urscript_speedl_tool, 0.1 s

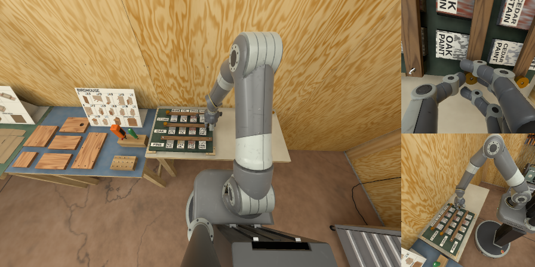R 71 809 539, 0 100 8, -6 -8 99, 20, tips 0 -16 174, 30 -6 173, 0 27 178, -30 -4 173. Base. Camera 878, 0 87 50, 100 0 0

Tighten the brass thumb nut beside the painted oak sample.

speedl(in_tool([-0.006, -0.001, -0.001, -0.08, -0.05, 0.58]), a=5)
rq_move(245)
set_thumb([0.000, 0.000, 0.000])
set_index([0.000, 0.000, 0.000])
set_middle([0.000, 0.000, 0.000])
set_ring([0.000, 0.000, 0.000])
set_base([0.000, 0.000, 0.00])
